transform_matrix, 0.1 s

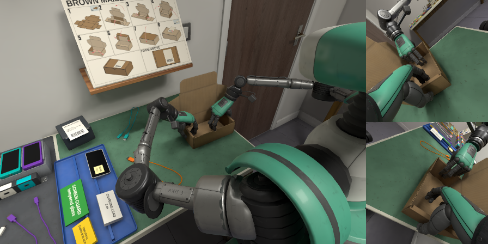R 506 -95 871, 0 -10 -99, 5 99 -10, 65, tips 15 7 124, 24 88 125, 6 86 125, -10 41 65, -22 39 58. L 518 82 888, -1 -9 -100, 5 99 -9, 17, tips 15 -31 123, 23 -63 124, 6 -63 124, -10 -42 60, -21 -40 55. Base. Camera -32 432 1502, 66 -39 -64, -52 -86 -2
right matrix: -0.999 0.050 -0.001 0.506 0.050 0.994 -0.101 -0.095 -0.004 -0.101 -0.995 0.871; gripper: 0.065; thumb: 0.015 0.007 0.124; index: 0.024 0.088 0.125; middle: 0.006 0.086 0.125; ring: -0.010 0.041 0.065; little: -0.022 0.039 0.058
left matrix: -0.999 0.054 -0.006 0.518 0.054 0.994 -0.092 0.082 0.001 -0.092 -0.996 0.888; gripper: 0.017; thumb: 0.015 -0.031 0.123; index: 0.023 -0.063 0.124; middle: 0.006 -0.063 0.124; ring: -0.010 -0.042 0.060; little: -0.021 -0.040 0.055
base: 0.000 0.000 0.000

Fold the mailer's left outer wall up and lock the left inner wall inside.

right matrix: -0.999 0.049 -0.004 0.506 0.049 0.991 -0.125 -0.097 -0.002 -0.125 -0.992 0.863; gripper: 0.064; thumb: 0.015 0.008 0.124; index: 0.024 0.088 0.126; little: -0.021 0.039 0.058
left matrix: -0.999 0.049 -0.014 0.520 0.051 0.986 -0.160 0.086 0.006 -0.161 -0.987 0.890; gripper: 0.002; thumb: 0.017 -0.050 0.117; index: 0.022 -0.054 0.122; middle: 0.006 -0.054 0.121; little: -0.021 -0.040 0.054
